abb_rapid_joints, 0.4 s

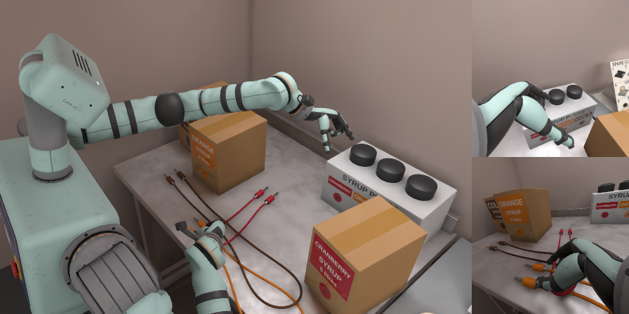R joints 19 39 -42 139 37 -63 101, 350 -11 51, -7 79 -61, 100 8 0, 18, tips 13 18 105, 13 60 105, 5 37 63. L joints 99 13 -47 50 74 -66 93, 670 -156 282, 4 -68 -73, -100 -7 1, 54, tips 13 6 105, 13 -84 105, 5 -37 62. Torso joints 212. Base. Camera -1 -650 828, 47 65 -60, 81 -59 0
T_ROB_R: MoveAbsJ [18.9,39.4,-41.8,138.7,37.2,-62.9,100.6], vmax, fine, tool0;
T_ROB_R: g_MoveTo 17.6;
T_ROB_R: Set_thumb [12.6,18.4,104.6];
T_ROB_R: Set_index [12.7,60.4,105.1];
T_ROB_R: Set_middle [5.5,36.9,62.6];
T_ROB_L: MoveAbsJ [98.8,12.6,-46.5,50.3,73.7,-66.3,92.7], vmax, fine, tool0;
T_ROB_L: g_MoveTo 53.8;
T_ROB_L: Set_thumb [12.6,6.0,104.6];
T_ROB_L: Set_index [12.7,-84.2,105.4];
T_ROB_L: Set_middle [5.2,-36.6,62.1];
Set_torso [212.4];
Set_base [0.0,0.0,0.0];

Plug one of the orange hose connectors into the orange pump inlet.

T_ROB_R: MoveAbsJ [17.1,36.6,-45.0,136.2,32.9,-60.9,98.0], vmax, fine, tool0;
T_ROB_R: g_MoveTo 17.7;
T_ROB_R: Set_thumb [12.6,18.0,105.1];
T_ROB_R: Set_index [12.2,60.5,105.2];
T_ROB_R: Set_middle [5.5,36.9,63.0];
T_ROB_L: g_MoveTo 54.0;
T_ROB_L: Set_thumb [12.5,6.0,104.6];
T_ROB_L: Set_index [12.9,-84.7,104.8];
T_ROB_L: Set_middle [5.2,-36.6,62.2];
Set_base [0.0,-0.1,0.0];
